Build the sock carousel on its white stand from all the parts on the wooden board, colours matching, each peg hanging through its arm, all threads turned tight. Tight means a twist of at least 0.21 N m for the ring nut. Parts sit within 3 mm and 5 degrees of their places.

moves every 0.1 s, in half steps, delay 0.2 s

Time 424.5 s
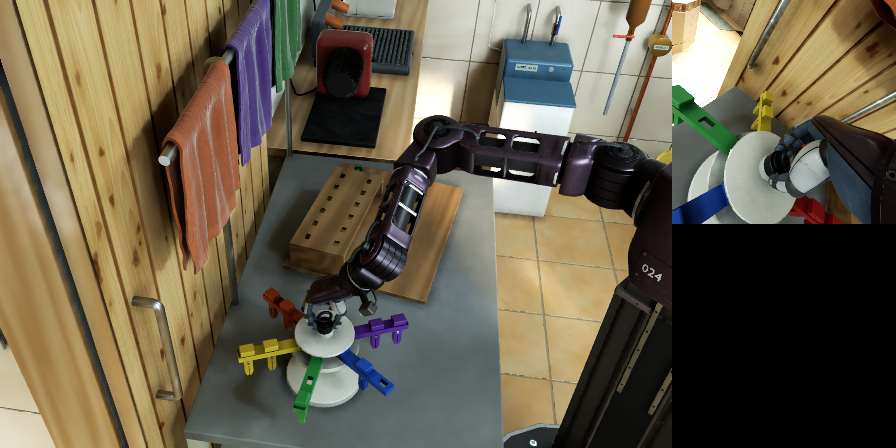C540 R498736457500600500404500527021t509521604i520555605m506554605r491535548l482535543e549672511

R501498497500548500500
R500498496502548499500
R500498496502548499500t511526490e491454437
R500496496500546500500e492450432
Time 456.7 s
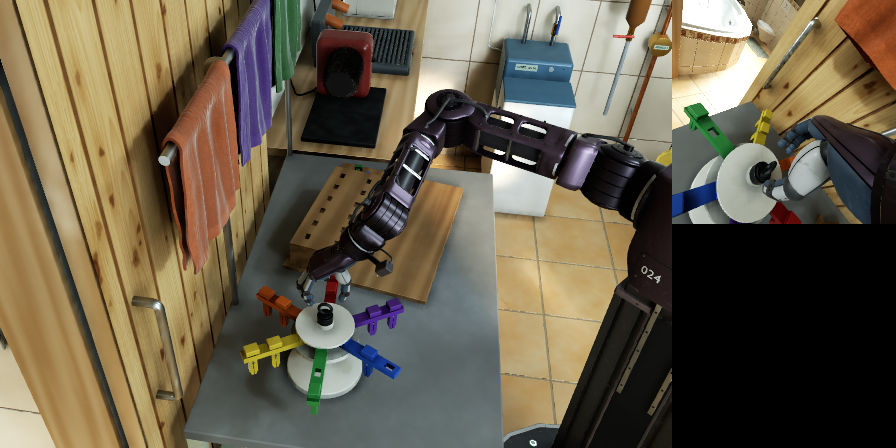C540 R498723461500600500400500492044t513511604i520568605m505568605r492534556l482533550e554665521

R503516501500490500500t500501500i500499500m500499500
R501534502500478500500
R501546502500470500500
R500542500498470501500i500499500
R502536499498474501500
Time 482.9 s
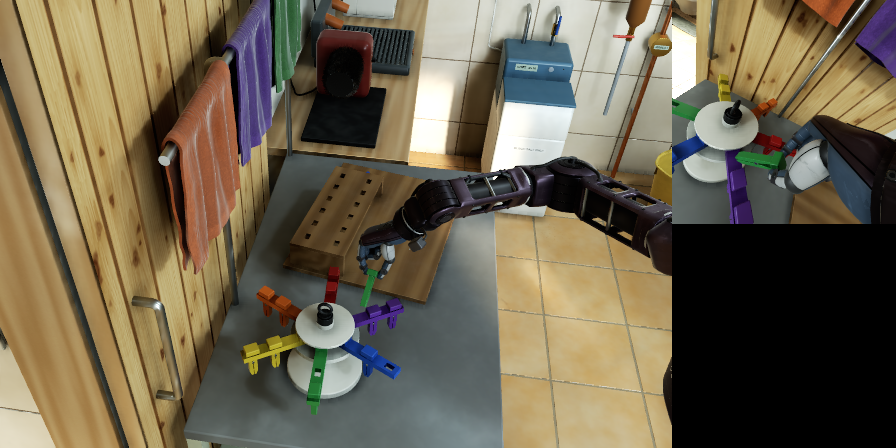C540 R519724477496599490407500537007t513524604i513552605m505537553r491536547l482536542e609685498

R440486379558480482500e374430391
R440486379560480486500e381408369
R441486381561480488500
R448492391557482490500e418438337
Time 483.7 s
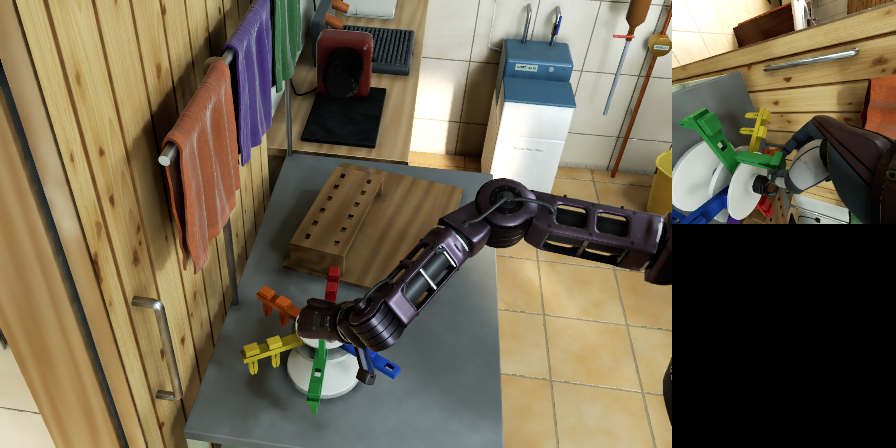C540 R496721437509577563401500514007t513524604i513552605m505537553r491536547l482536542e566664451

hold
hold
R502498499500498500500
hold
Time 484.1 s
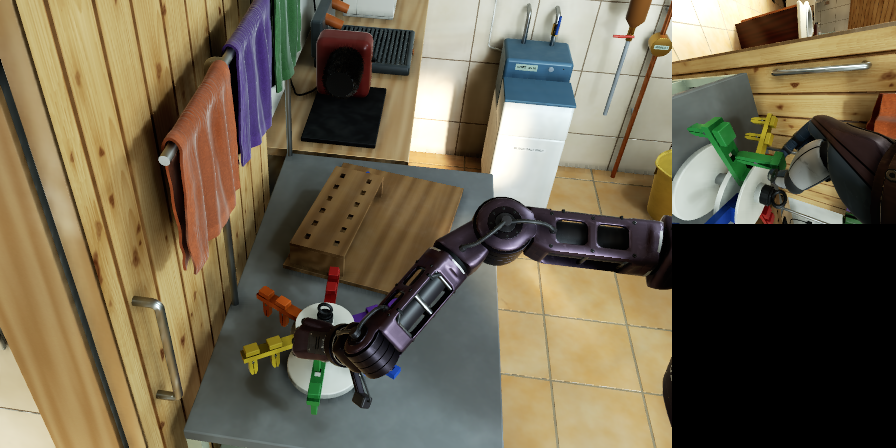C540 R495726435508575566401500512007t513524604i513552605m505537553r491536547l482536542e564665442

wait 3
R503500498
hold
R503498498
R503498498
hold
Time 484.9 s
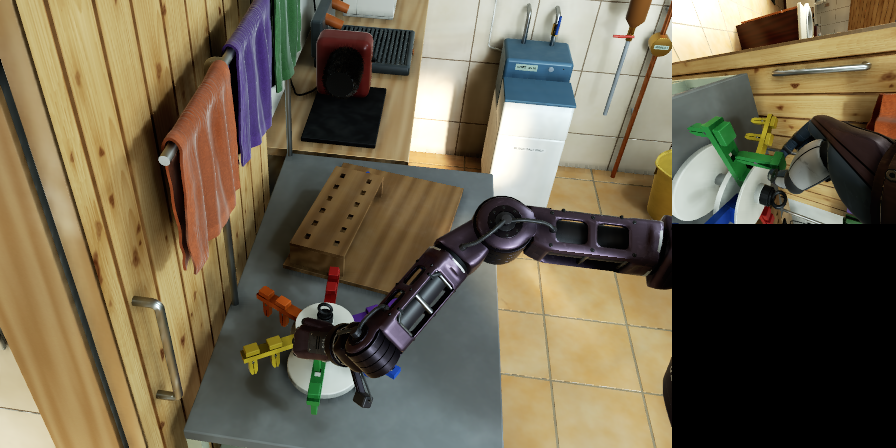C540 R495726435508575566401500511007t513524604i513552605m505537553r491536547l482536542e564665442

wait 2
R503500501497500502500
R504502502495500503500
R503506501
R502508499
R501510497
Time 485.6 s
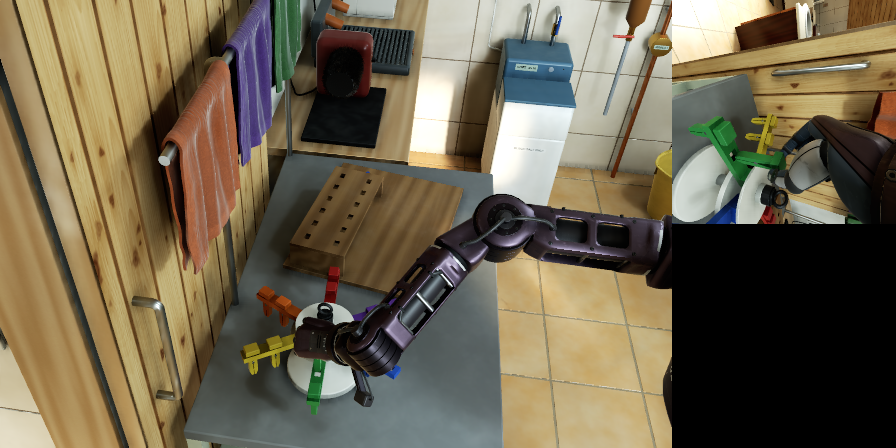C540 R495726435507576565401499512007t513524604i513552605m505537553r491536547l482536542e564665444

R501510497
R503510498
R503510498
R502510499
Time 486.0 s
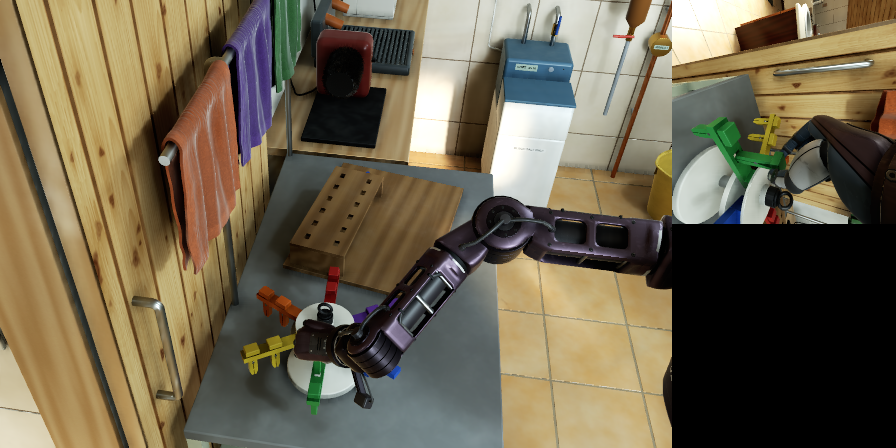C540 R495729435507576564401499512007t513524604i513552605m505537553r491536547l482536542e564667443

R501508497
hold
R503500498
hold
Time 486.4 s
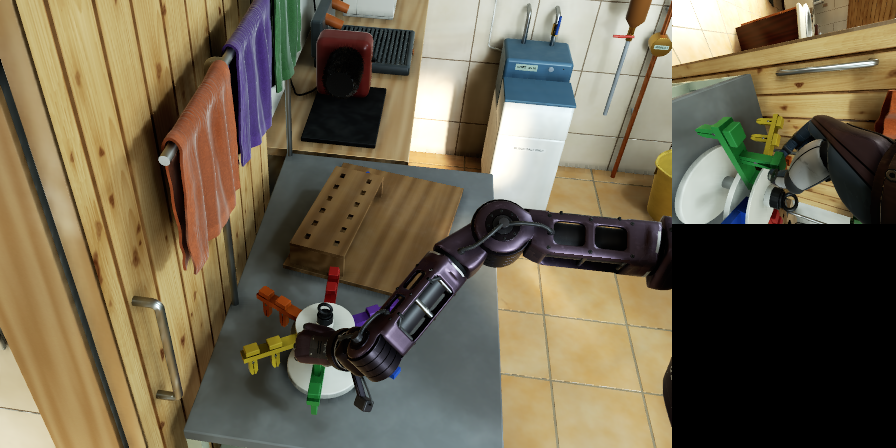C540 R495730435507576564401499512007t513524604i513552605m505537553r491536547l482536542e564668443

hold
R501514497
R501532497
R501544497
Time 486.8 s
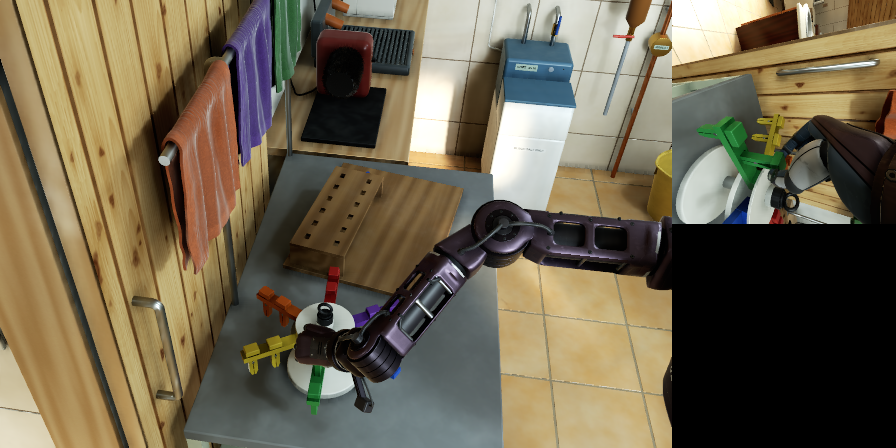C540 R495731435507576564401499512007t513524604i513552605m505537553r491536547l482536542e564668443

R503542498
R503536498
R503528498
R502518499
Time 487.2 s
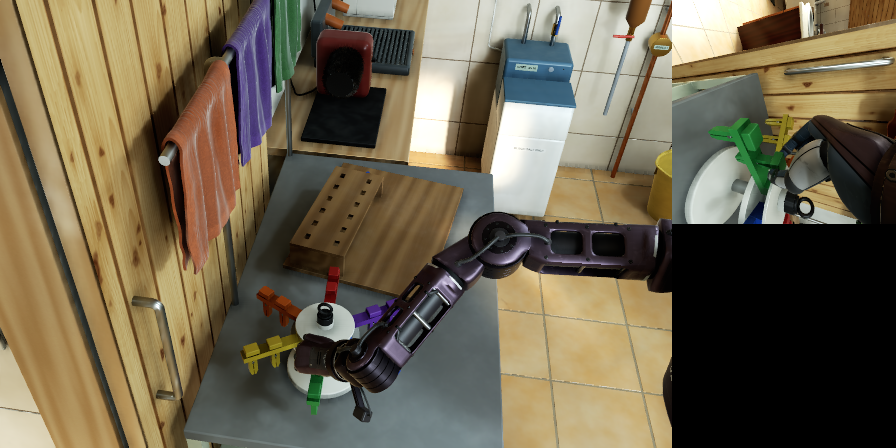C540 R495738435507576564401499512007t513524604i513552605m505537553r491536547l482536542e564673442

R502510499t501512497i501489497
R502504499t500504499i500496499
Rt500499500i500501500
Rt500496500i500503500
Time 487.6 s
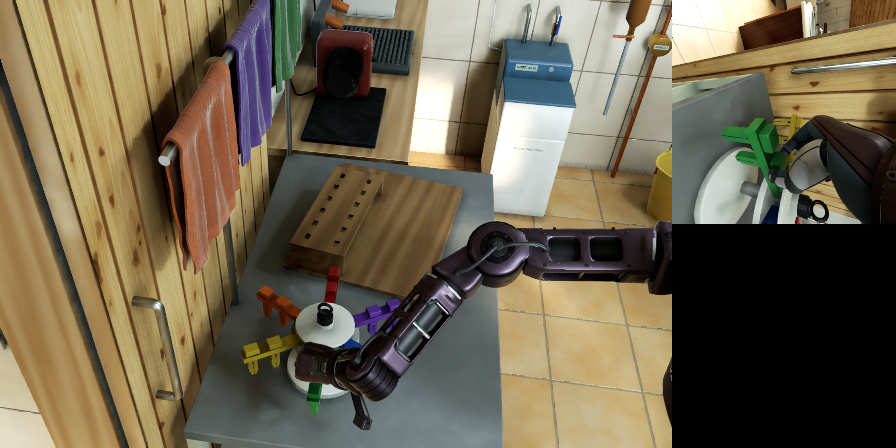C540 R495742435507576564401499512007t513525604i513552606m505537553r491536547l482536542e564677441

Rt500495500i500505500
Rt500493500i500508500m500499504r500500503l500499503
Rt500496500i500506500m500500505r500499503l501497504
Rm500501506r500498506l500499503
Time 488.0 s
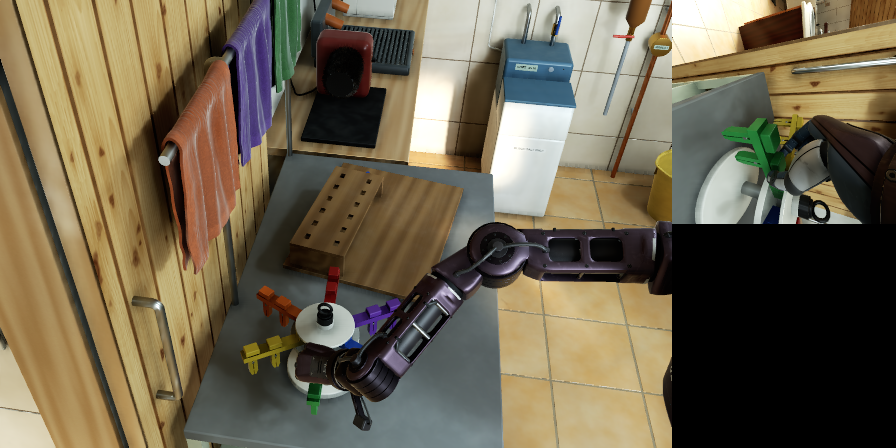C540 R495743435507576564401499512012t513521604i513555606m505537553r491536547l482536542e564677441

Rm500500505r500500504l501499504
Rm500500504r500500503
Rt500501500m500500502r500500502l501499503
Rm500500502
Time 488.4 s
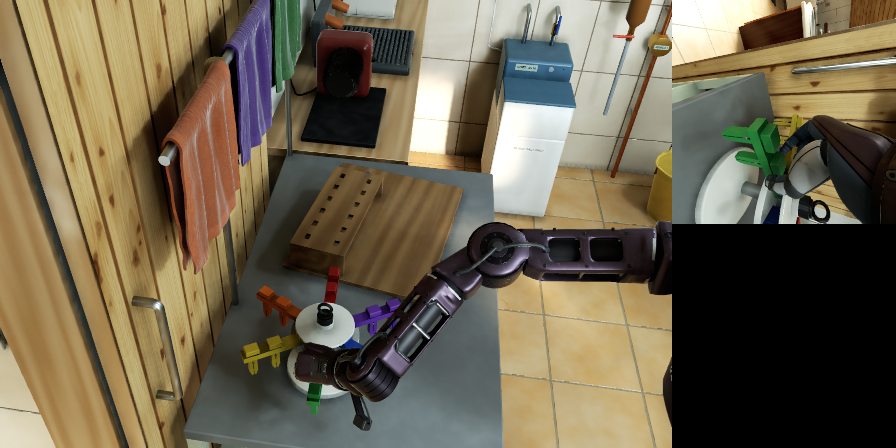C540 R495743435507576564401499512019t513517604i513561606m505537560r491535553l482534547e564677441

Ri500499500r500500501
Rr500500501l500500501
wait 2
R501472497e499476503
R501444497t500495500i500505500e498456508
R502416499e500440519
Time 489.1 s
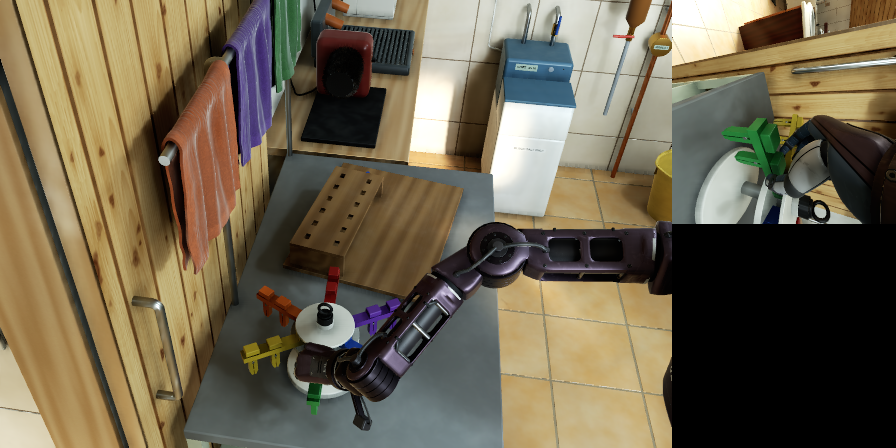C540 R495743435507576564401499512018t513518604i513561606m505537562r492534555l482533550e564677441

R503406498e502440518
R502412499e506444517
R501432497e506458510
R502464499
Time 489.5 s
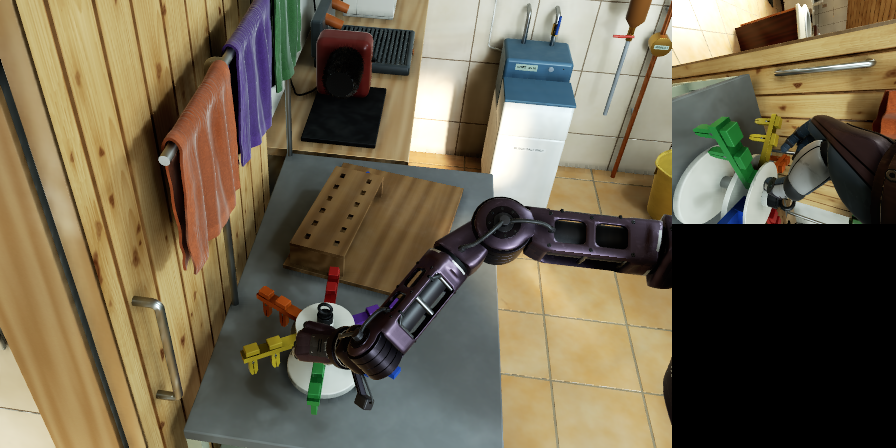C540 R495725435506576564401499511025t513513604i513566606m505537562r492534555l482533550e564664444

hold
hold
R502498496
hold
B500498501
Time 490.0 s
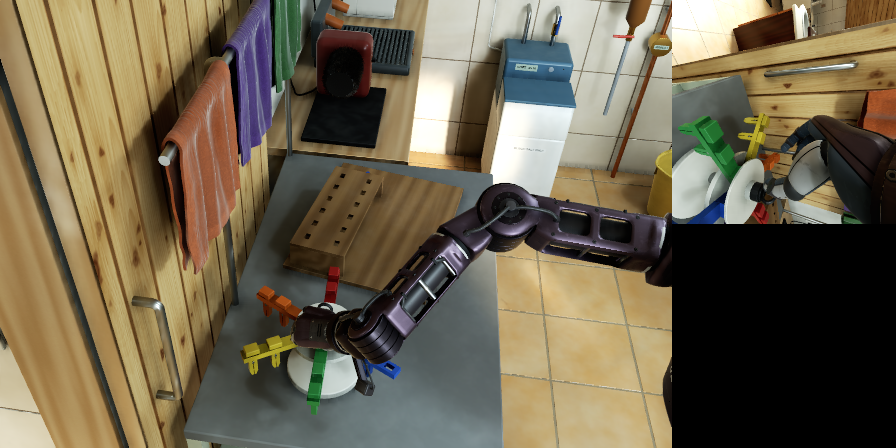C540 R495720435507576564401499512025t513513604i513566606m505537562r492534555l482533550e565661445

B498492505
B496484510
B494474516
B493466521
B492458526
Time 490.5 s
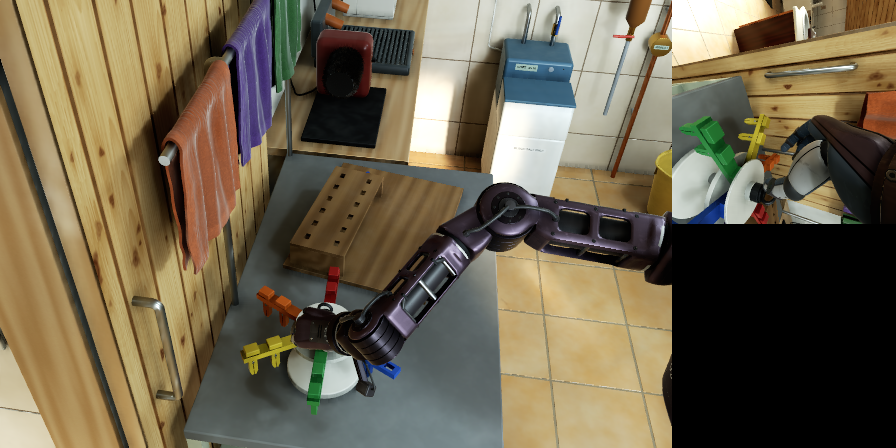C540 R495720435506576565401499510025t513513604i513566606m505537562r492534555l482533550e565661446

B491451530
R501500502 B489444533
B488439537
B488436539
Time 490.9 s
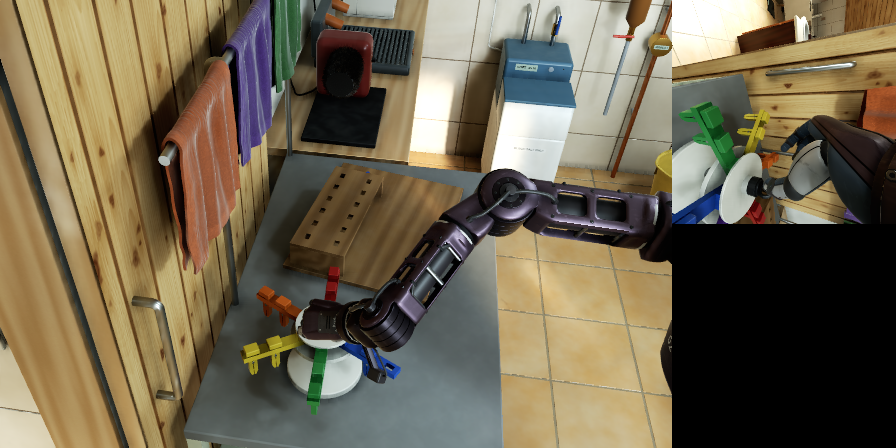C540 R498720441501576565400499502025t513513604i513566606m505537562r492534555l482533550e567661459

B488433541
B487432541
B487432542
B488432542
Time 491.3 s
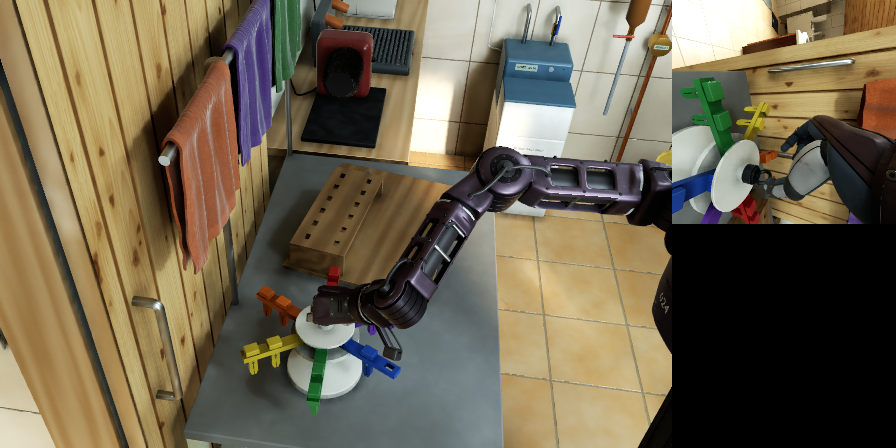C540 R501720450493576564400499491025t513513604i513566606m505537562r492534555l482533550e567661475

B488434541
B488438537
B489443535
B490448532
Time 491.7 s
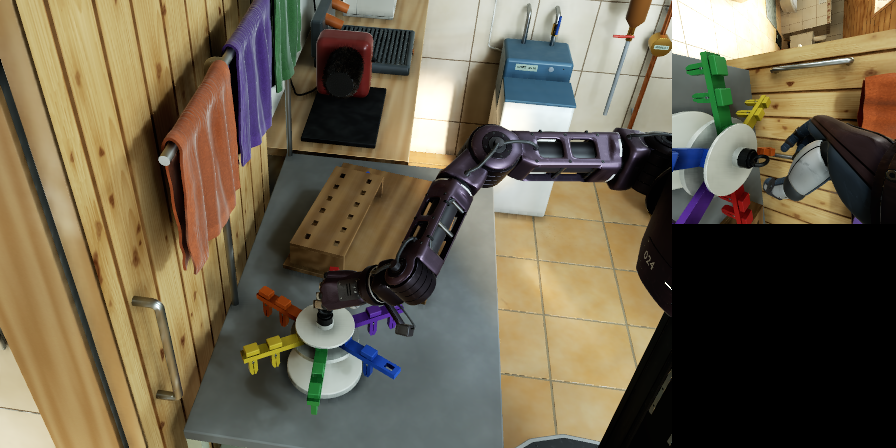C540 R502720459486576563402499479025t513513604i513566606m505537562r492534555l482533550e565661491

B491454528
B492461523
B494470518
B496479513
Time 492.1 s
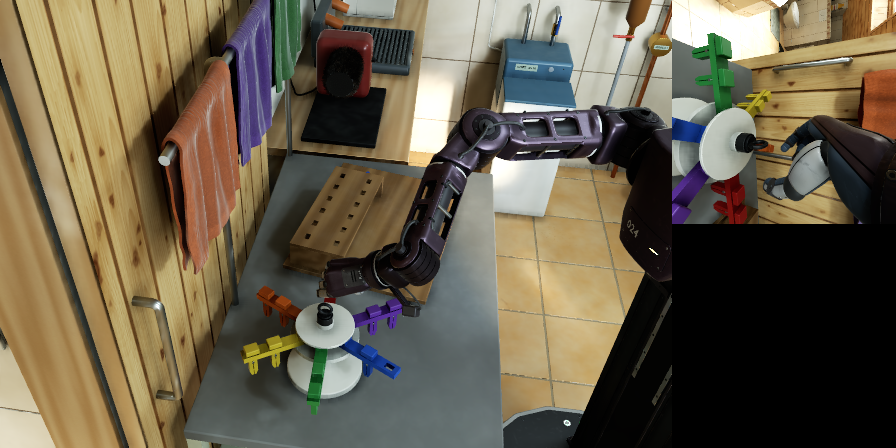C540 R503720464481576562404499472025t513513604i513566606m505537562r492534555l482533550e563661500

B497488508
B498495504
B495494505
B490487509
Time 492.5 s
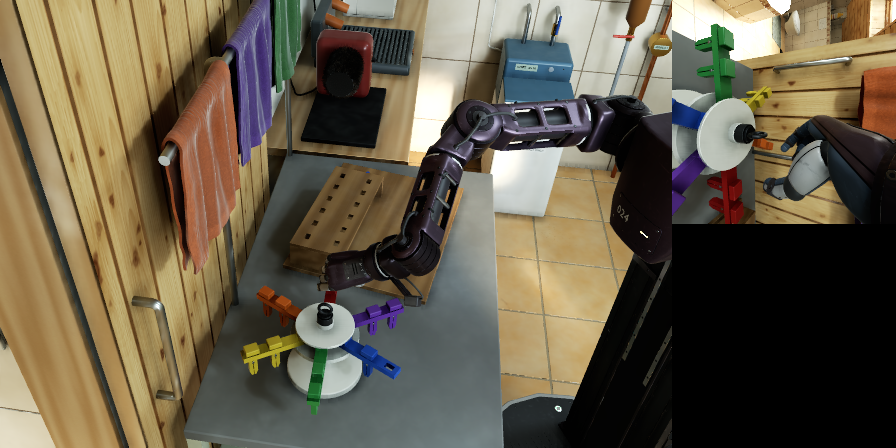C540 R503720468478576561405499468025t513513604i513566606m505537562r492534555l482533550e562661505

B484478516
B479470522
B473463527
B468456532
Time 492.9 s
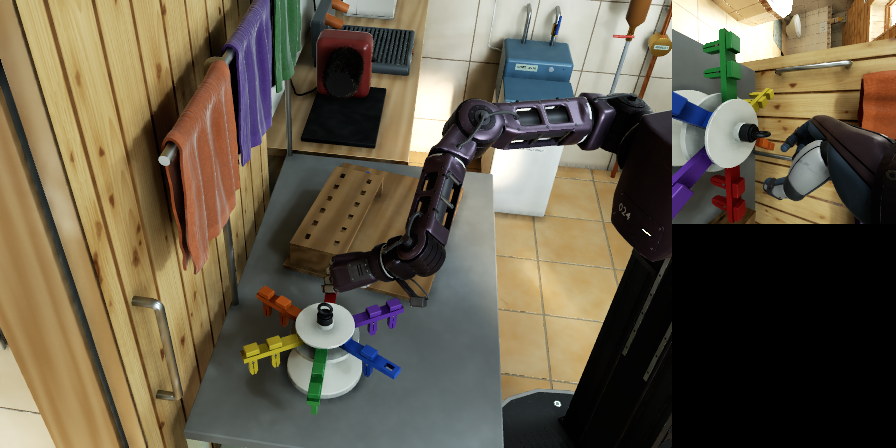C540 R505720468477576561406499465025t513513604i513566606m505537562r492534555l482533550e563661509

B465451536
B462446539
B460444541
B458441543
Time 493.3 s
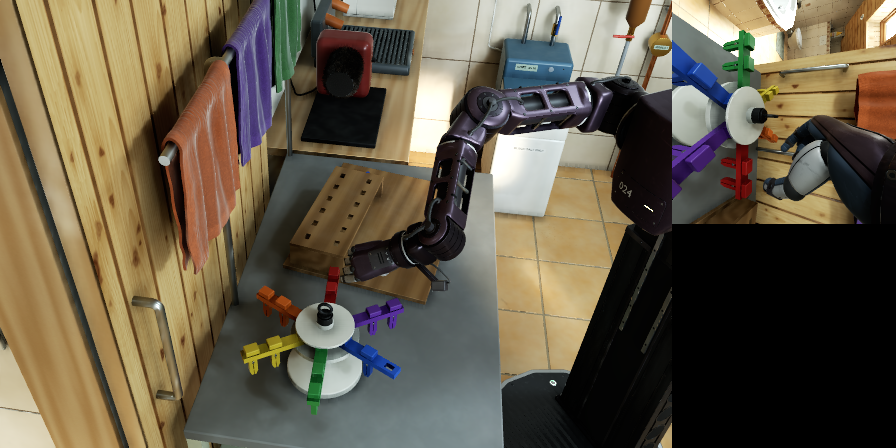C540 R514720475472576558410499457025t513513604i513566606m505537562r492534555l482533550e568661520

B458441543
B458440544
B459442542
B460444541
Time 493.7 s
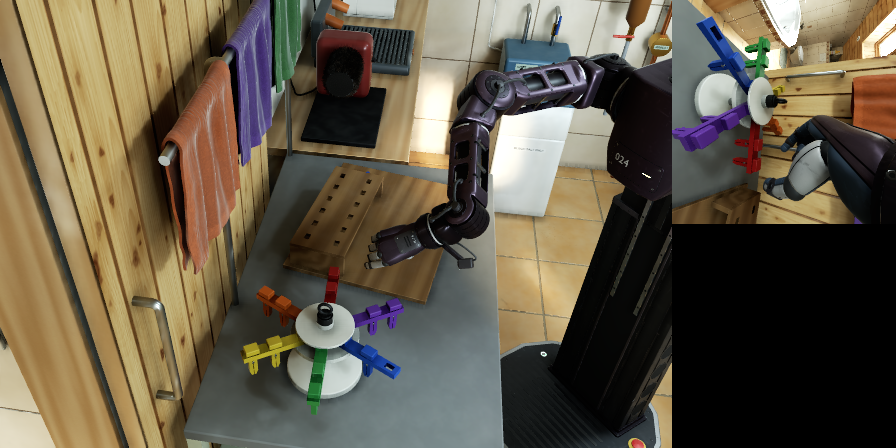C540 R527720486464576554416499445025t513513604i513566606m505537562r492534555l482533550e575661540

B463448538
B467453534
B471459529
B476467524
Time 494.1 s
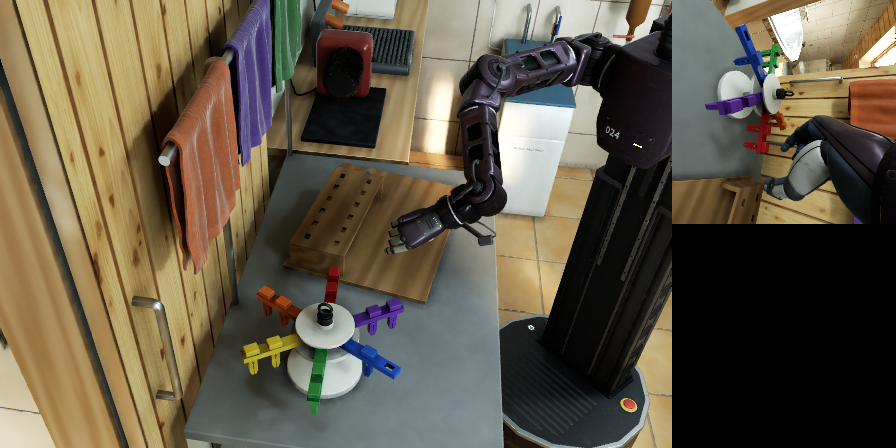C540 R535720496459576550422499437025t513513604i513566606m505537562r492534555l482533550e577661552

B481475519
B487483514
B493491507
hold
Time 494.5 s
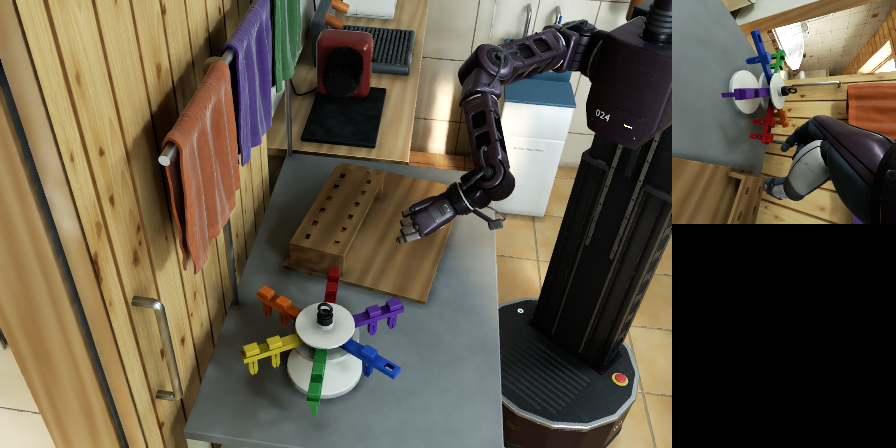C540 R540720504455576546427499431025t513513604i513566606m505537562r492534555l482533550e578661563

hold
hold
hold
hold
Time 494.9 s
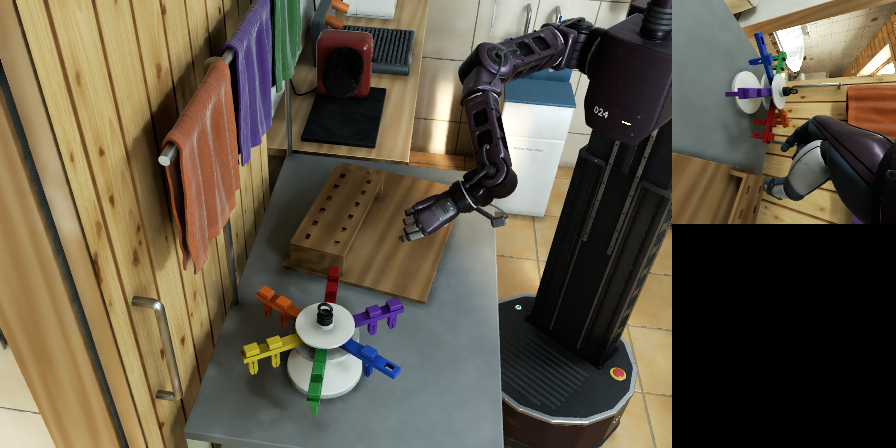C540 R541720504455576546428499431025t513513604i513566606m505537562r492534555l482533550e578661563

hold
hold
hold
R499502524496500493500
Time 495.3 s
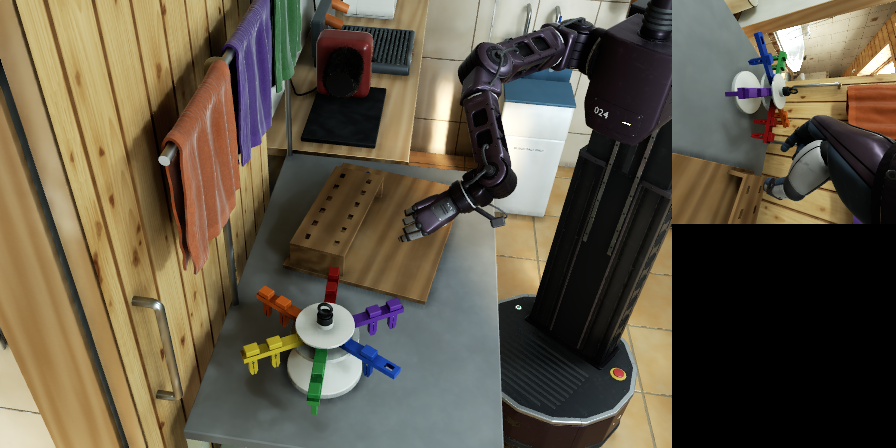C540 R541720504455576546428499431025t513513604i513566606m505537562r492534555l482533550e578661564

R493508552490500488500e465472553
R484512586484502479500e449464587
R482516606481504474500e441476613
R480520617479504471500e438498641
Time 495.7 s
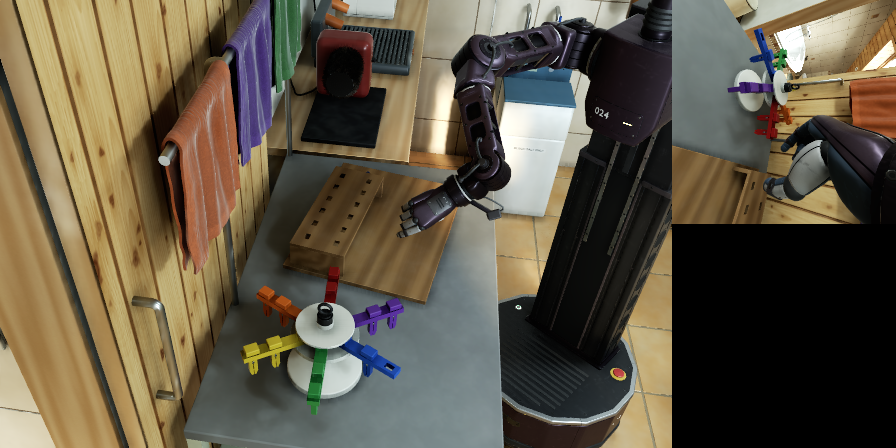C540 R539722512460582542428500431025t513513604i513566606m505537562r492534555l482533550e572657573

R479520620478504469500
R478520623477504467500
R479520624477506467500
R479520624478506469500
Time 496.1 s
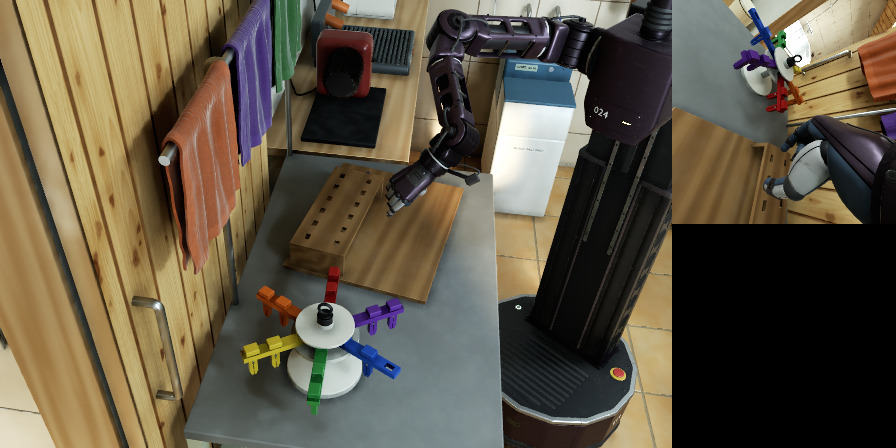C540 R535726536480594529426505433025t513513604i513566606m505537562r492534555l482533550e562658602

R478522625478506469500
R478524625476506470500e522522640
R477524624476506470500
R477522624476508470500
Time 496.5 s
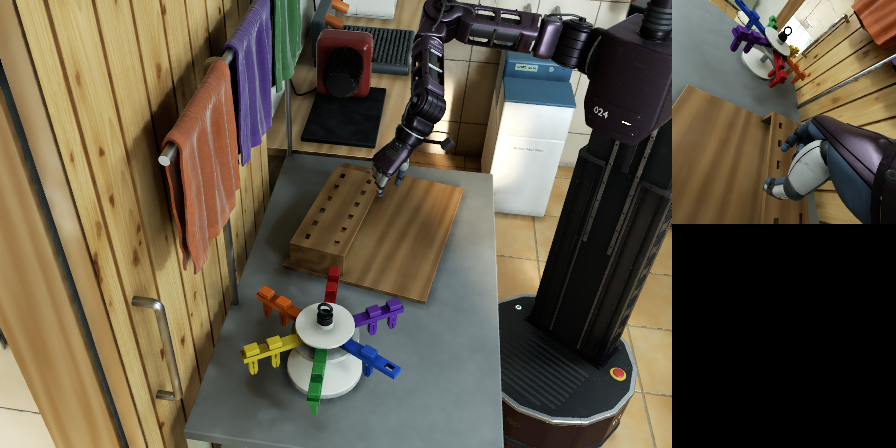C540 R532730557498599516425509434025t513513604i513566606m505537562r492534555l482533550e562661625

R477522624478508469500
R478524625476508470500
R477526624476508470500
R478526623476508470500
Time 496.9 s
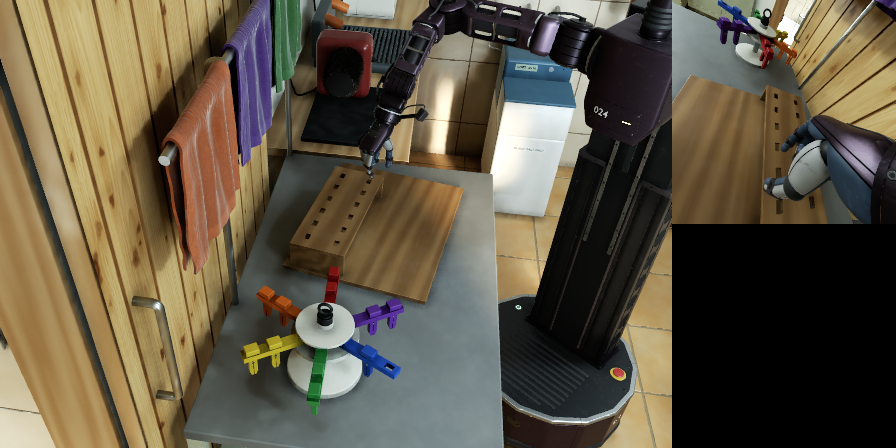C540 R528736584521598497424514436025t513513604i513566606m505537562r492534555l482533550e572668652

R479528620476508470500
R481540612478508473500
R485554595481508477500
R489570564486506485500
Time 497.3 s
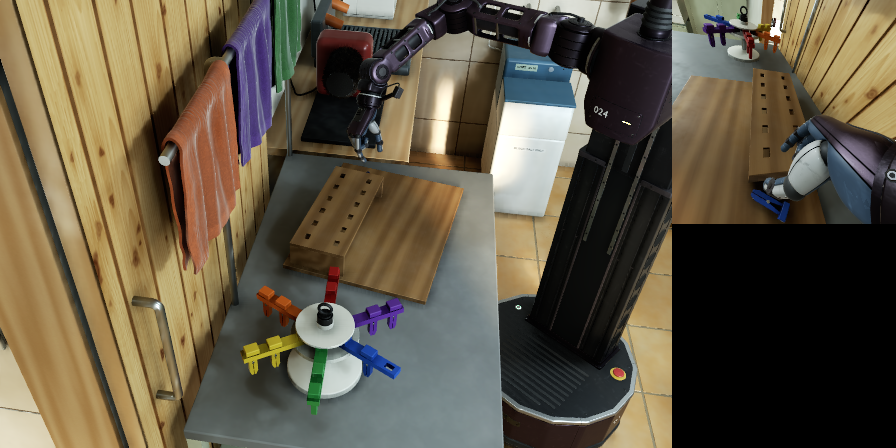C540 R524742607539590479424519438025t513513604i513566606m505537562r492534555l482533550e578672660

R493578533493502493500
R498574511498500497500e480546461
R503558501e490544473
R504532500
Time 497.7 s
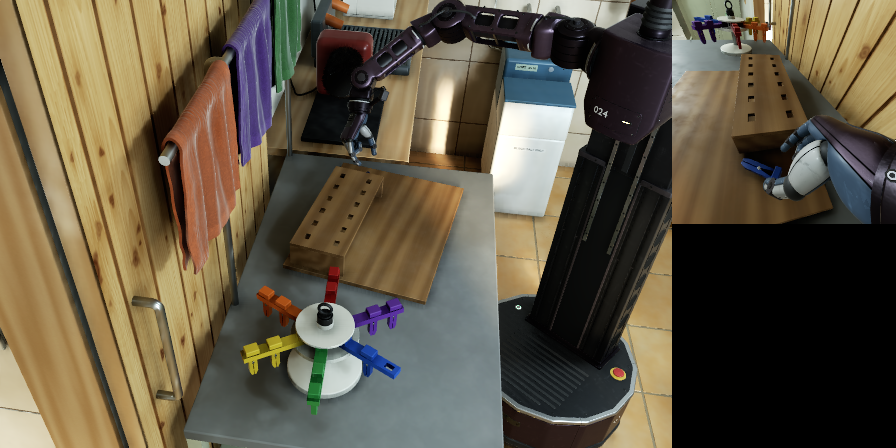C540 R522755616545585473424521439025t513513604i513566606m505537562r492534555l482533550e574676655

R503512498
hold
hold
hold
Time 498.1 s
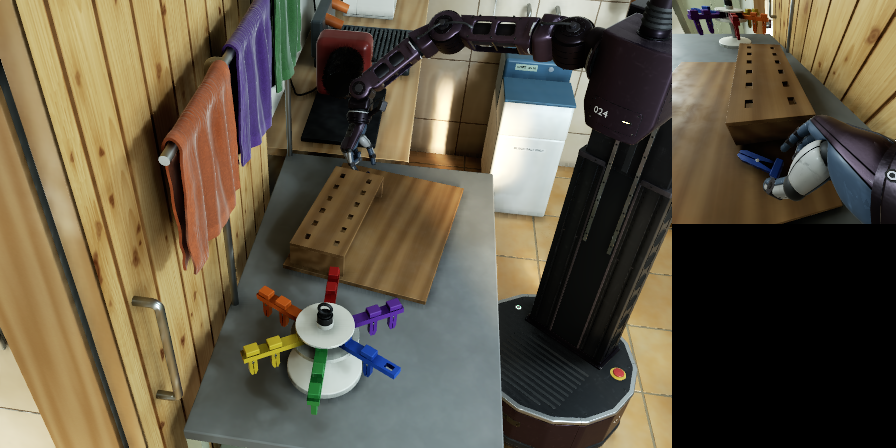C540 R522761616546585472424521439025t513513604i513566606m505537562r492534555l482533550e573681652

hold
hold
R502496499
R501496497
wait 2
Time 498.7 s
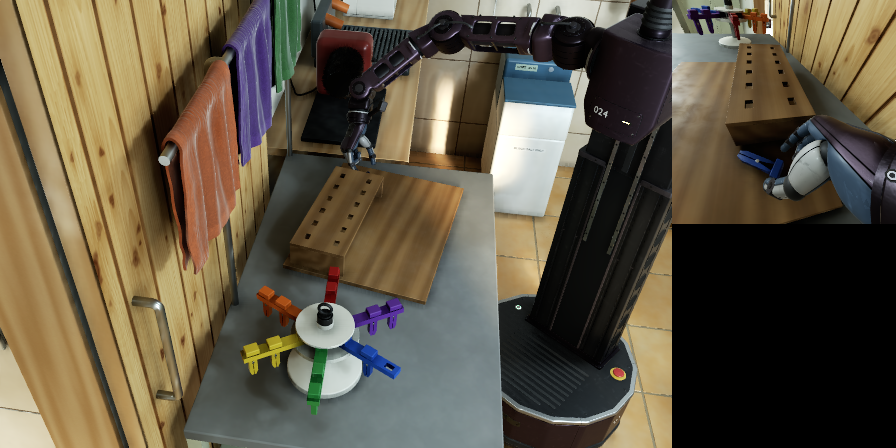C540 R522760616545585473424521439025t513513604i513566606m505537562r492534555l482533550e573681652

hold
R504512500500502500500
R504524500
R503528501500502500500
R502522499t500505500i500494499
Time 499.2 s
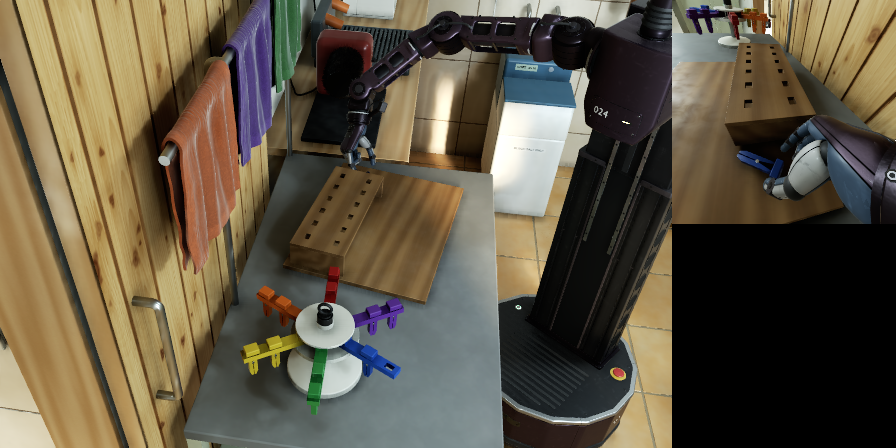C540 R522763616545585472423521439025t513513604i513566606m505537562r492534555l482533550e573683651

R502516499
R502510499t500505500i500495500
Rt500504500i500496500
Rt500504500i500496500
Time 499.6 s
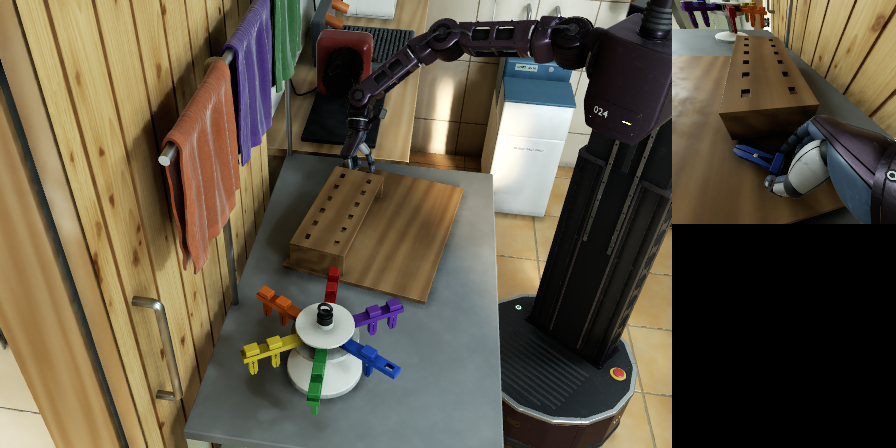C540 R522766616545585472423521440019t513517604i513561605m505537562r492534555l482533550e572685649

Ri500495500
Rt500504500i500496500
Rt500502499i500498499
Rt500508498i501493498m500500499r500500499l500500499
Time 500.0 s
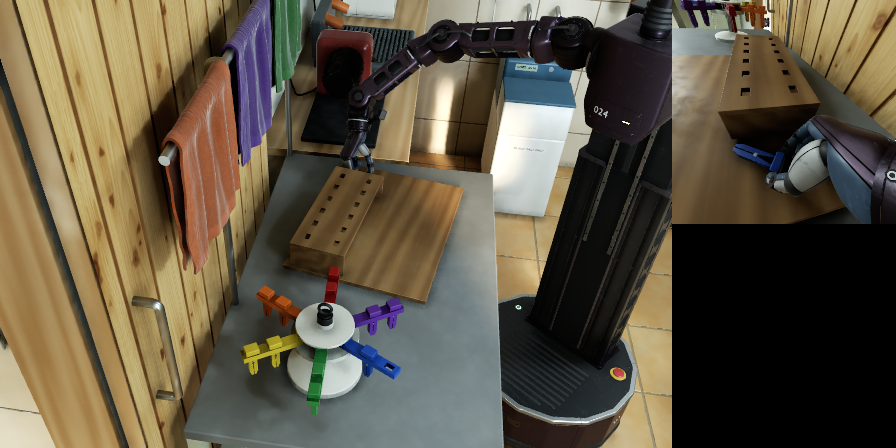C540 R522767616545585472423521440014t513520605i513557605m505537562r492534555l482533550e572686649

Rt501513496i502487496m500500497r500500498l500500498
R503486498t501514496i502486496l501500498
R503462498t501514497m500500497r500500498l501501498e512482526
R503430498m500500497r500500498l501501498e517470541
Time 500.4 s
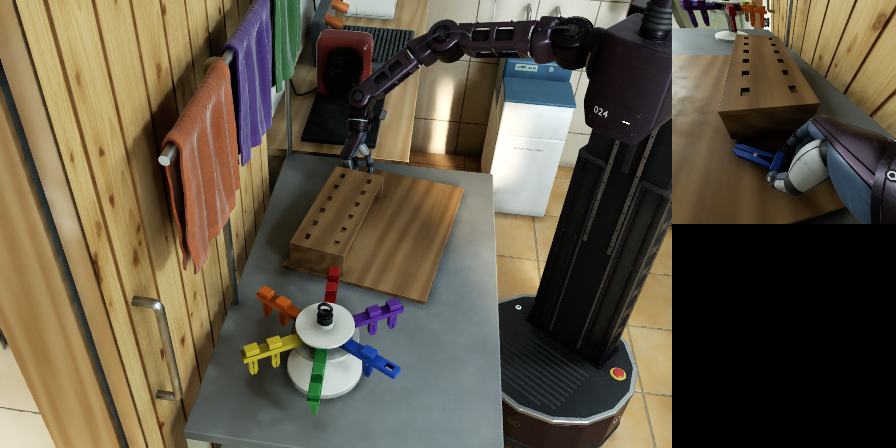C540 R522767616545585472423521440012t513522604i513556605m505537560r492534554l482533549e572686649

R503404501r500500498
R503386501m500500497r500500498l500500498
R503378498
R503378498498500501500m500500498r500500498l500500498
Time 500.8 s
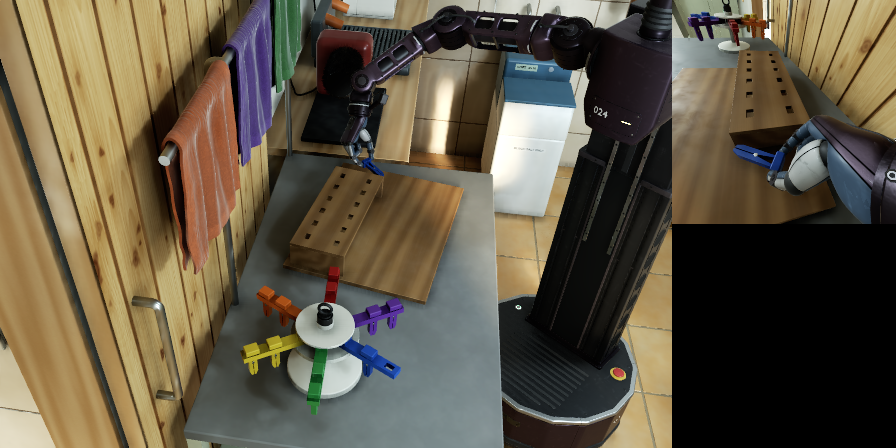C540 R522753616545585472423521440012t513522604i513556605m505537557r492534552l483534546e576680656

R503390498m500500498r500500498
R502408499
R502428499m500501498r500501498l500501499
R502452496
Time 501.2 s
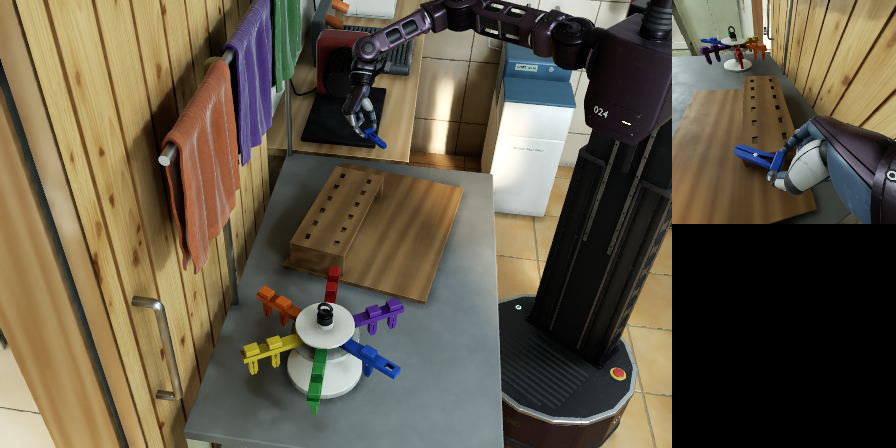C540 R523730616544585472423520440012t513522604i513556605m505537554r492534549l482534544e581671664

R502478496
R502494496500500500500
R502500499
Rr500501499l500501499
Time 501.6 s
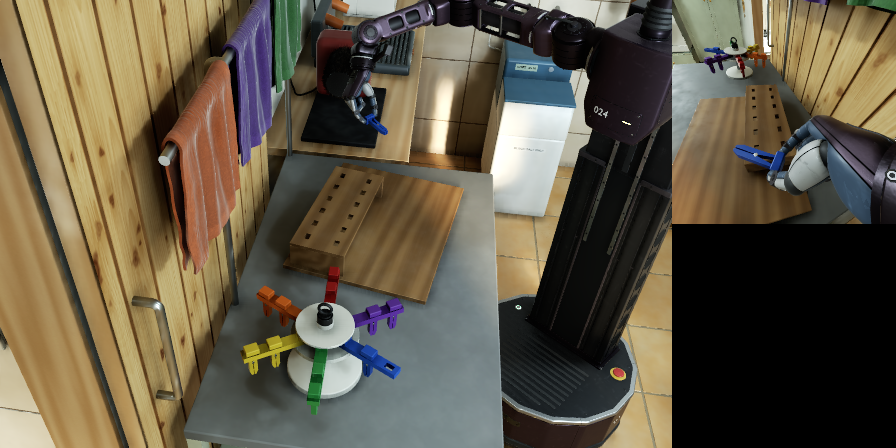C540 R523722616544585472423520440012t513522604i513556605m505538553r492535548l482535544e582669666

hold
hold
R502500496
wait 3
B503502500
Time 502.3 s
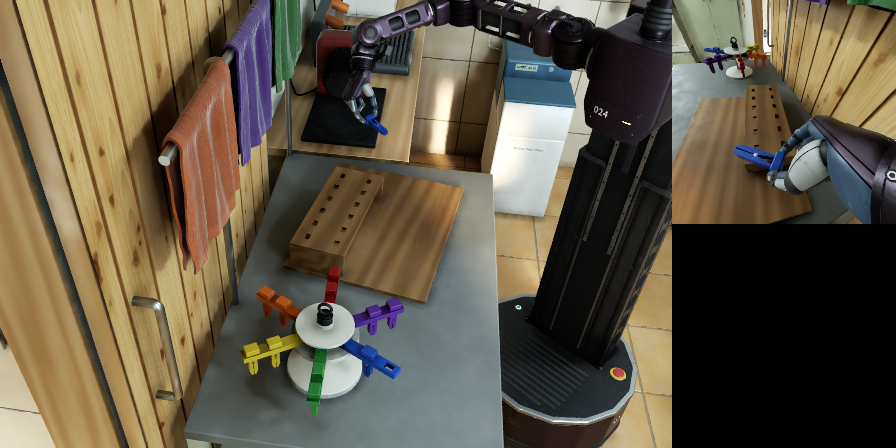C540 R523722616544585471423520440012t513522604i513556605m505538553r492536547l482536543e582669666

B510509499
B520519498
R501500490 B530528497
B538536497
B544541497
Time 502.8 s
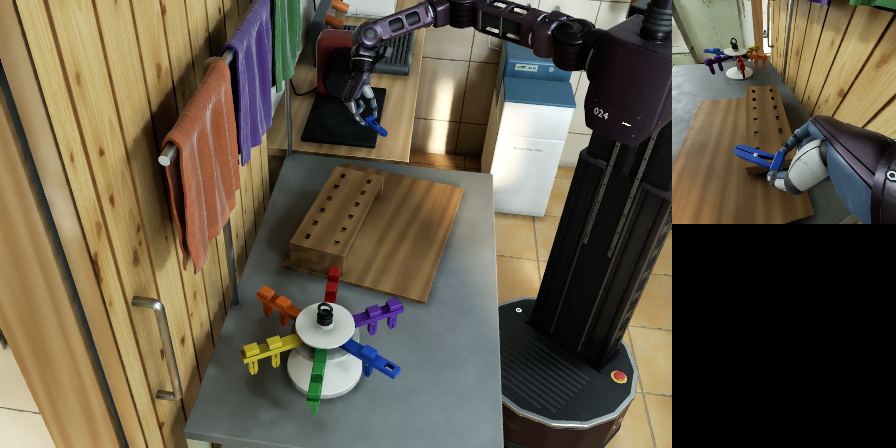C540 R522722613544585471423520440012t513522604i513556605m505538553r492536547l482536543e582669661

B548544496
B549544496
B546543496
B540538497
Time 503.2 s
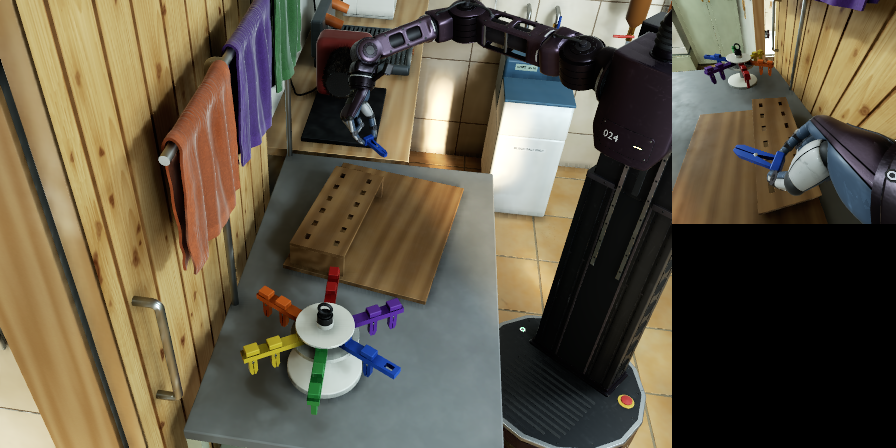C540 R521722587544585471422520441012t513522604i513556605m505538553r492536547l482536543e581669632

B533531497
B524522498
B513512499
hold
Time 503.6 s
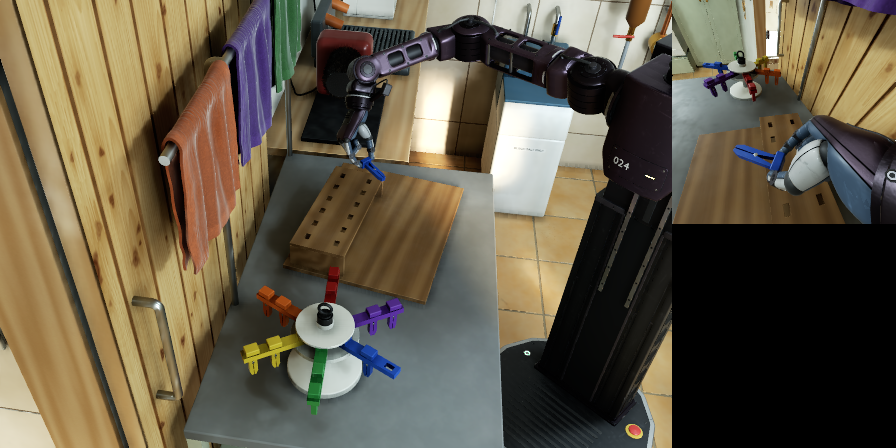C540 R519722566544585471421520442012t513522604i513556605m505538553r492536547l482536543e579669613

hold
hold
hold
hold
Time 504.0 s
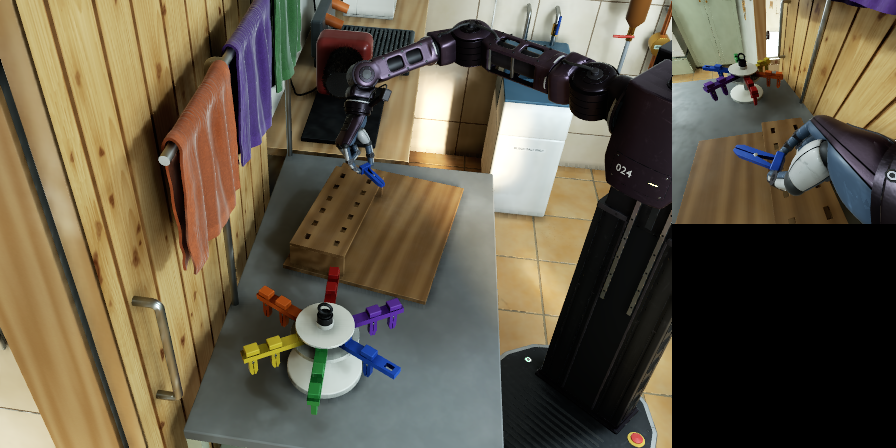C540 R518722564544585470421520442012t513522604i513556605m505538553r492536547l482536543e579669612

hold
hold
hold
hold
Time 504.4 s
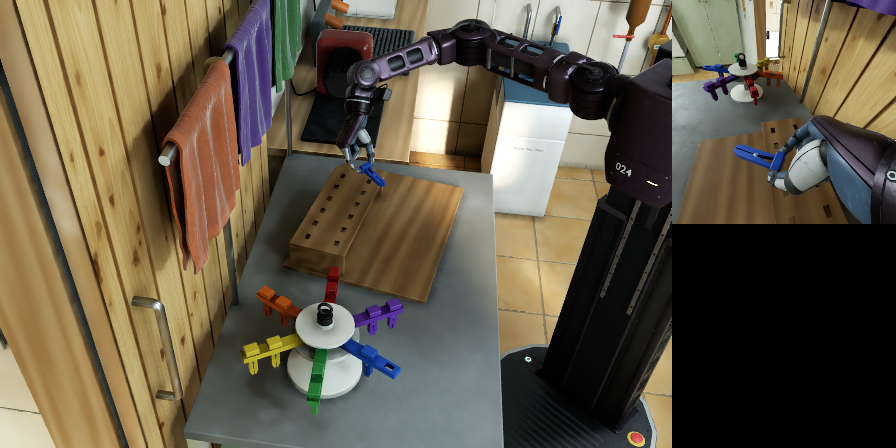C540 R519722564544585471421520442012t513522604i513556605m505538553r492536547l482536543e579669612

hold
R504498469507488507500
R508498438514474515500
R511496401519460523500
